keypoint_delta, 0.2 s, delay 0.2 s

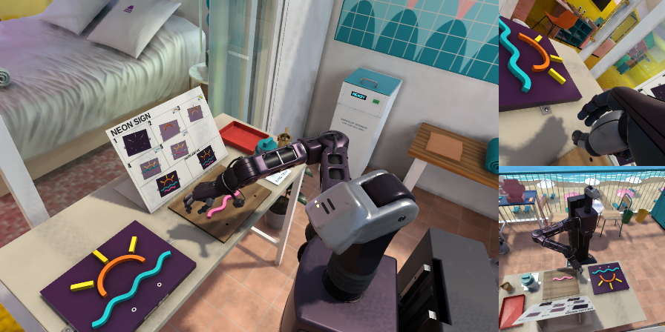R -88 707 631, -17 99 1, -99 -17 1, 18, tips 13 40 102, 18 71 105, 3 71 105, -7 27 56, -16 28 52. Base. Camera 812, 5 64 77, 100 -8 0

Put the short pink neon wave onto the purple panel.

R564518598499499500507501500t500500500i500500499m501500501r499500501l501500500 B500500500
